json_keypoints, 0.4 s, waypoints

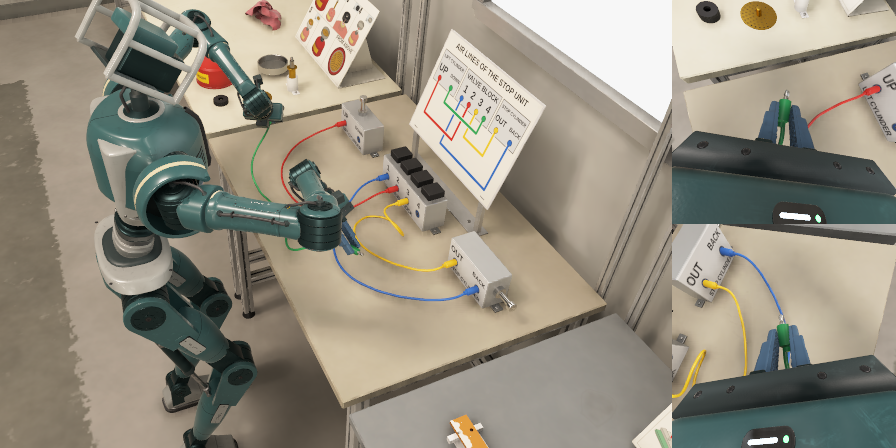R 427 -281 118, 35 -59 -73, -86 -51 0, 16. L 419 323 117, 34 61 -72, 87 -49 -1, 16. Base. Camera -78 -1340 1258, 30 68 -67, 92 -39 1
{"right": {"points": [384.9, -210.1, 205.5, 441.9, -272.2, 118.3, 411.3, -290.4, 118.5]}, "left": {"points": [378.0, 249.3, 203.0, 434.1, 313.9, 117.0, 403.1, 331.3, 117.2]}, "base": [0.0, 0.0, 0.000]}

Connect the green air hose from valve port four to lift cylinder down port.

{"right": {"points": [453.6, -166.6, 190.9, 528.6, -202.9, 104.0, 517.7, -219.7, 103.9]}, "left": {"points": [450.6, 215.5, 189.6, 524.7, 254.8, 103.2, 513.4, 271.3, 103.3]}, "base": [-0.1, 0.0, 0.000]}
